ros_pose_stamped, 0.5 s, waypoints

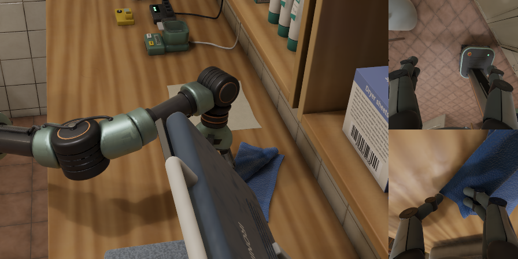R 341 -697 26, -16 -4 -99, 39 -92 -3, 38, tips 0 -28 145, 12 27 147, -12 27 147. L 313 326 19, 0 0 -100, 0 -100 0, 126, tips 0 75 145, 12 -74 147, -12 -74 147. Camera -523 -1192 917, 68 42 -60, 55 -84 3
right_pose: {position: {x: 0.3407, y: -0.6969, z: 0.0255}, orientation: {x: 0.976, y: 0.201, z: -0.082, w: 0.003}}
right_gripper: {position: 0.0383}
right_thumb: {thumb_x: 0.0000, thumb_y: -0.0283, thumb_z: 0.1454}
right_index: {index_x: 0.0115, index_y: 0.0271, index_z: 0.1468}
right_middle: {middle_x: -0.0115, middle_y: 0.0270, middle_z: 0.1467}
left_pose: {position: {x: 0.3135, y: 0.3256, z: 0.0185}, orientation: {x: -1.000, y: 0.000, z: 0.001, w: 0.000}}
left_gripper: {position: 0.1261}
left_thumb: {thumb_x: 0.0000, thumb_y: 0.0752, thumb_z: 0.1454}
left_index: {index_x: 0.0115, index_y: -0.0741, index_z: 0.1465}
left_middle: {middle_x: -0.0115, middle_y: -0.0741, middle_z: 0.1465}

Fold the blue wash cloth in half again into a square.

right_pose: {position: {x: 0.3408, y: -0.6958, z: 0.0159}, orientation: {x: 0.976, y: 0.201, z: -0.081, w: 0.005}}
right_gripper: {position: 0.0388}
right_thumb: {thumb_x: 0.0000, thumb_y: -0.0284, thumb_z: 0.1453}
right_index: {index_x: 0.0115, index_y: 0.0276, index_z: 0.1462}
right_middle: {middle_x: -0.0115, middle_y: 0.0271, middle_z: 0.1466}
left_pose: {position: {x: 0.3134, y: 0.3260, z: 0.0184}, orientation: {x: -1.000, y: 0.000, z: 0.000, w: 0.000}}
